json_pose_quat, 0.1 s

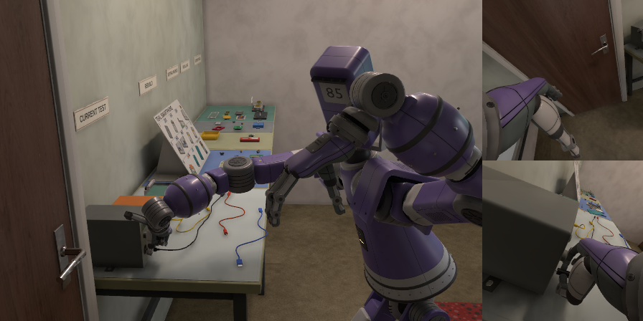R 648 -198 965, 25 -8 -97, -32 -95 0, 1, tips 17 35 105, 20 58 108, 7 45 63, -10 43 56. L 367 455 1354, 0 0 -100, -100 0 0, 96, tips 15 12 123, 21 -106 124, 4 -106 125, -13 -107 122. Base. Camera 599 1145 1667, -17 -94 -29, -98 18 -2
{"right": {"position": [0.648, -0.198, 0.965], "rotation": [0.020, 0.978, -0.162, 0.130], "gripper": 0.001, "thumb": [0.017, 0.035, 0.105], "index": [0.020, 0.058, 0.108], "middle": [0.007, 0.045, 0.063], "ring": [-0.010, 0.043, 0.056]}, "left": {"position": [0.367, 0.455, 1.354], "rotation": [0.000, 0.707, -0.707, 0.000], "gripper": 0.096, "thumb": [0.015, 0.012, 0.123], "index": [0.021, -0.106, 0.124], "middle": [0.004, -0.106, 0.125], "ring": [-0.013, -0.107, 0.122]}, "base": [0.000, 0.000, 0.000]}

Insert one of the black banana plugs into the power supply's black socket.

{"right": {"position": [0.649, -0.197, 0.965], "rotation": [0.019, 0.978, -0.161, 0.129], "gripper": 0.003, "thumb": [0.017, 0.033, 0.105], "index": [0.018, 0.059, 0.107], "middle": [0.007, 0.045, 0.064], "ring": [-0.010, 0.043, 0.057]}, "left": {"position": [0.367, 0.455, 1.353]}}
